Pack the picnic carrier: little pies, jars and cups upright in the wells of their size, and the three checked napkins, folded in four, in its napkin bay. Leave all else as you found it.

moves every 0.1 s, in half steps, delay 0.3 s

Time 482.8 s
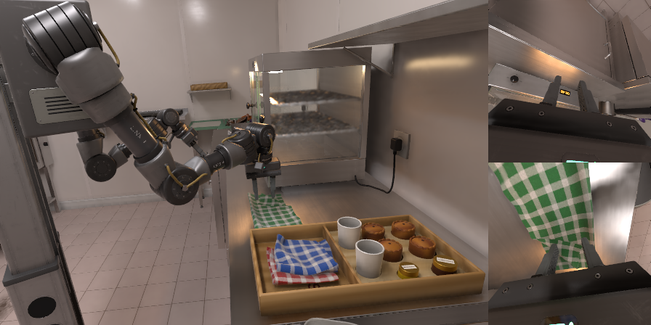C517 R510607483503600505400504493045e450569431 L451589564554581524460500592033e364579511

R495500509501500498495
R489498520504500498484
R482498532504502498500
R476498540505502497484
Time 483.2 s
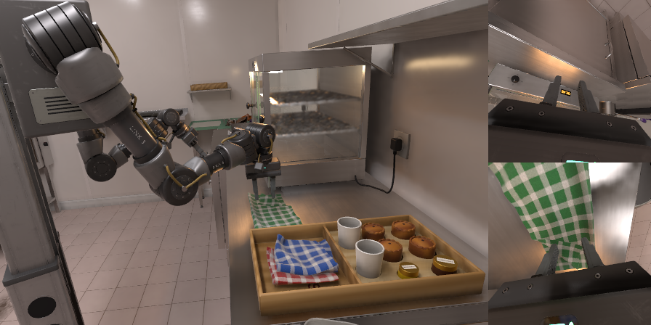C517 R510607482503600505400504493045e449569431 L451589564554581524460500592033e364579511

R475498544507502495500
R477502545507502495497
R482508545506502499500
R486512540504500501500
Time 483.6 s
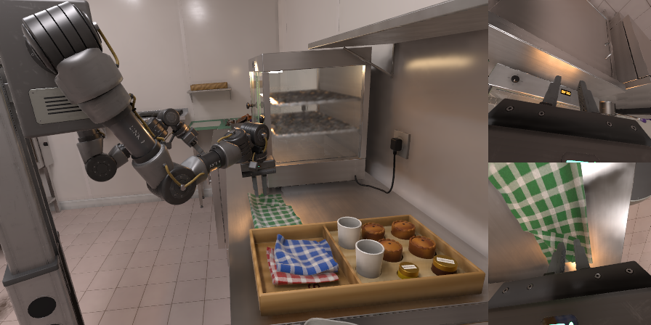C517 R506607489506599509400506494018e448569433 L452589564554581523460500592033e364579511

R491510534
R494510523
R497506513
hold
